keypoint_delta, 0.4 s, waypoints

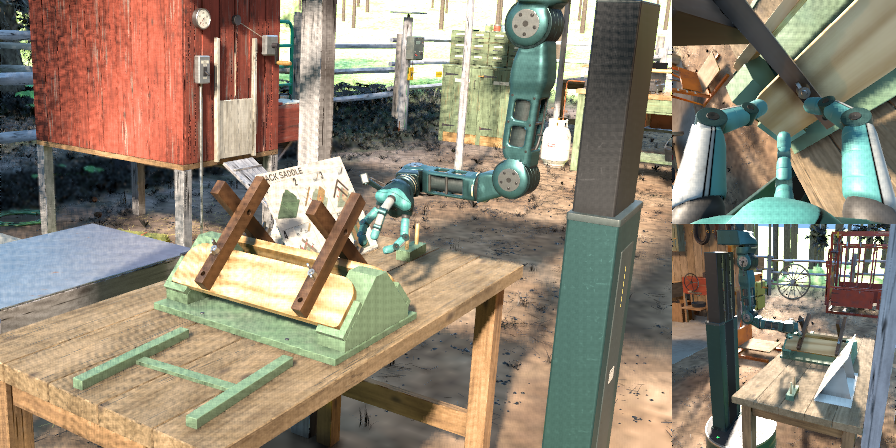R 110 478 1746, -39 70 -59, 13 68 72, 49, tips 0 -31 152, 31 18 153, -27 15 152. Base. Camera 641, 1 25 97, 100 -4 0

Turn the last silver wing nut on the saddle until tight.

R483495476501503503500497496t500500500i497498500m500500499 B500500500
